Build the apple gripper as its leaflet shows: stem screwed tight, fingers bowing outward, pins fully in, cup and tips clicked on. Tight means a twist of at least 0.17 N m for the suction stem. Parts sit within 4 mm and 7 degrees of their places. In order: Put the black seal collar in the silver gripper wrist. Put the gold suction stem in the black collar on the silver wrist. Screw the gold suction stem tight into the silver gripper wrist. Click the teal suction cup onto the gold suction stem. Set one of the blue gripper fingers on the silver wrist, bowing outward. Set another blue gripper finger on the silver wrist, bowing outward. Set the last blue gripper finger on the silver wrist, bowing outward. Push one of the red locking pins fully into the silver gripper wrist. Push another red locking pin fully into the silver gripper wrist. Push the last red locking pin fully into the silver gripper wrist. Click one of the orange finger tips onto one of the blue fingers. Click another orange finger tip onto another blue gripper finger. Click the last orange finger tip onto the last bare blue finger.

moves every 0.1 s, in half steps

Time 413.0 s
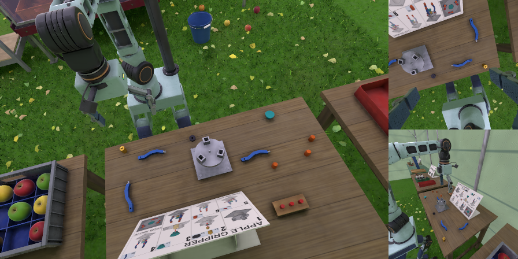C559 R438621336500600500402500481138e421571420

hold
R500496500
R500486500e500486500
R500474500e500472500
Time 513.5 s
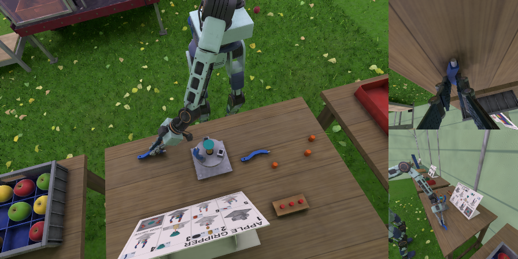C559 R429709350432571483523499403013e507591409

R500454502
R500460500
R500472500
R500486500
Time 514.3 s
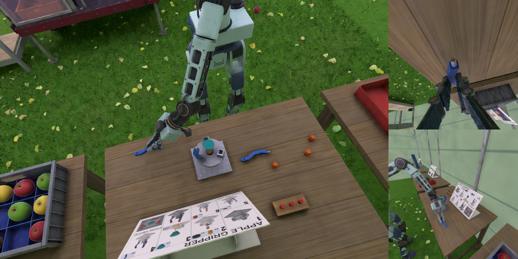C559 R429700350432572483523499403013e506584412

R520486500502500484500
R530476501505500473500
R538472502507500467500
R542468500507500463500
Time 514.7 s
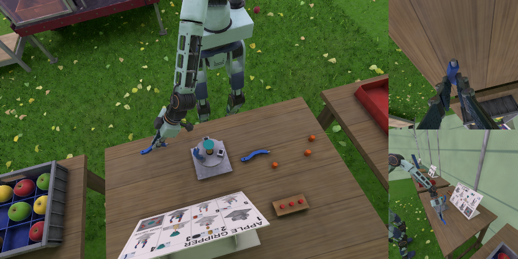C559 R435696351445582486523499403013e495576418

R544466500507498463500
R546464500507498463500
R546466500506498461500
R544466500506498461500
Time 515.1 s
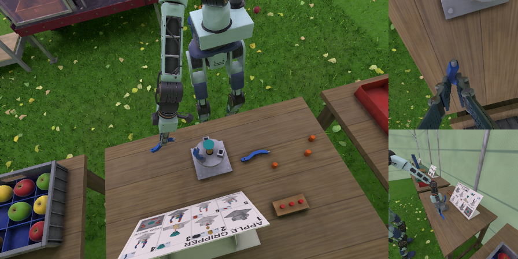C559 R446687351472595491524497403013e481570427

R544466500508500461500
R546464500508500461500
R548464499506498461500
R546466500507498463500
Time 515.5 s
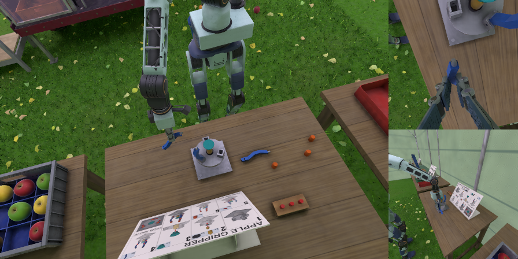C559 R455680351495600496524497403013e471570431

R546466502506500461500
R544466500506500461500
R544464500507498463500
R546464500507498463500
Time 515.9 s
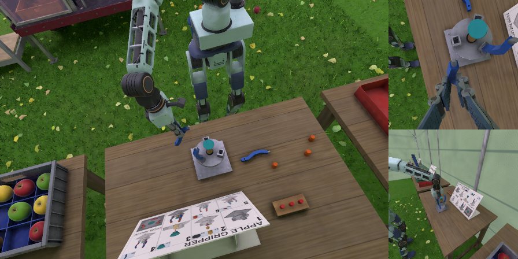C559 R464672351522597501524495403013e464575432

R546466502506500461500
R544464502506500461500
R544464502507498463500
R546464500507498463500
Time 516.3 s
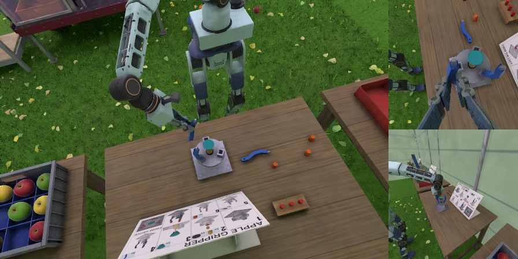C559 R476664352551586507523494403013e459581431

R544470500507500463500
R540488502507500465500
R534508503505498469500
R522528500502498482500
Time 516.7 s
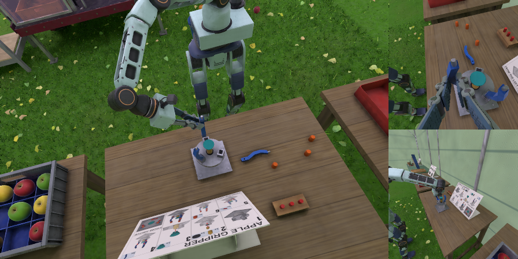C559 R484662352570571511522493403013e455591428

R510536499501500492500
R504524500
R500508500
hold
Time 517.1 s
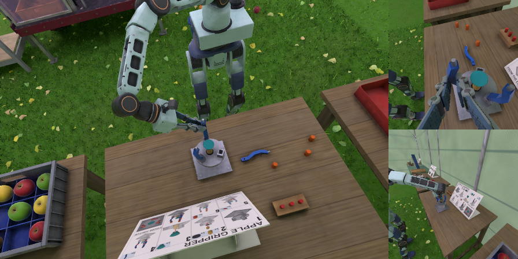C559 R484667352571570511522493403013e454595427

hold
R498510500
R496518500500502500500
R496520500
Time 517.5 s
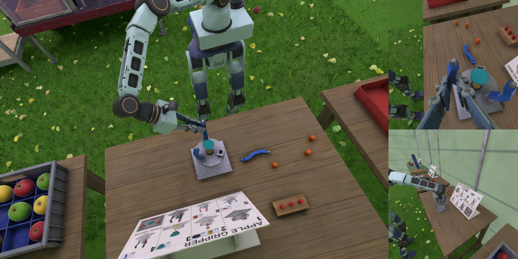C559 R484669352571570510521493403013e454595427

R498516500
R500520500
R498526500
R498526500
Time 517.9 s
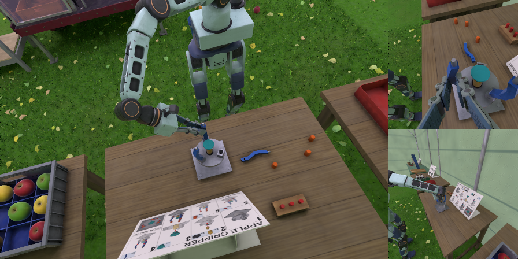C559 R484673352571569510521492403013e453598426

R498522500
R498512500
hold
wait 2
R498500500500500502514
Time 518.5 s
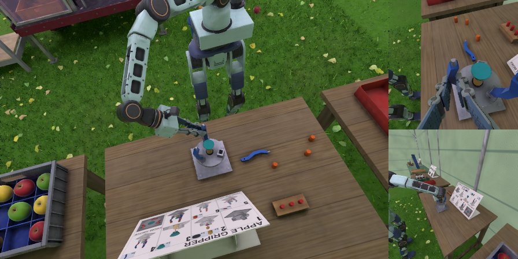C559 R484676352571569510521492403013e453599426

R498498500500500502511
hold
hold
hold
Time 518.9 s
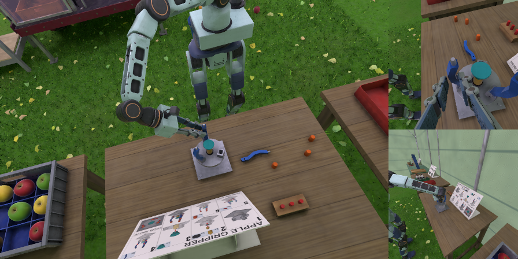C559 R484675352571570510521493403024e453599426

hold
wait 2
R484484498
R465464495
R461438494499500506500
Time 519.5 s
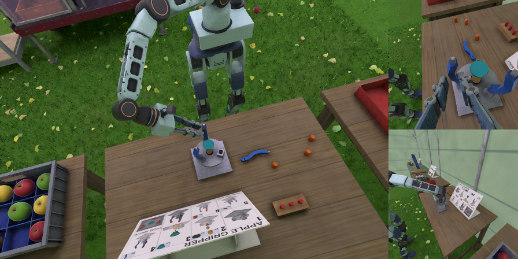C559 R481673352571570510521492403024e453599426

R469420495497500512500
R490408497496500520500
R514416499495500529503
R540446498493500533500
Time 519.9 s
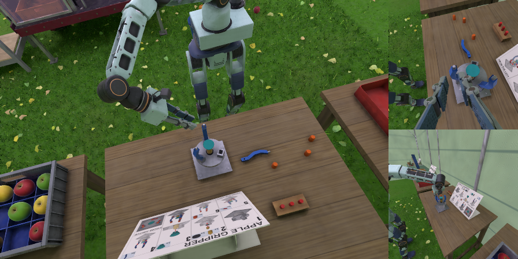C559 R478653351560580507522492403026e458584430

R556476499493500535503
R562494496493500537500
R568498496491500537500
R570500497491500537500
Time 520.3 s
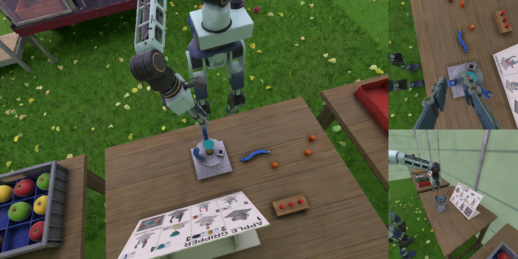C559 R491651350536593502524493403029e472566435

R568500498491500537504
R568500496493500537500
R568500496493500537503
R568500496491500537500
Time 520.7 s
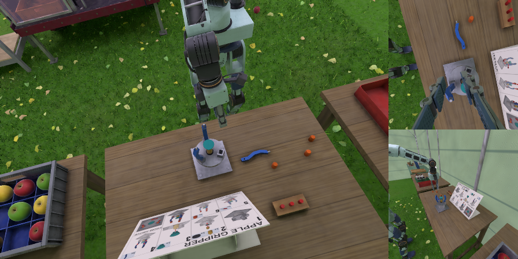C559 R506651350509600496526494404036e489557436

R570500497491500537500
R568502498491500537500
R568506498491500537504
R566514496493500537500
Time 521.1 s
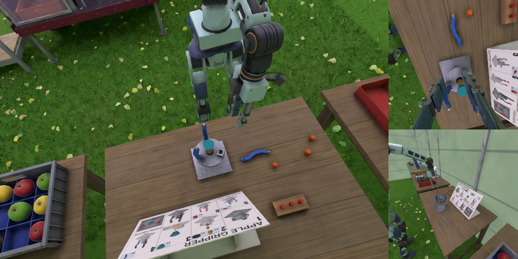C559 R521651349482598489527494404040e506555435

R568526498493500537500
R566542496491500537500
R566554498491500537500
R562566498493500537500
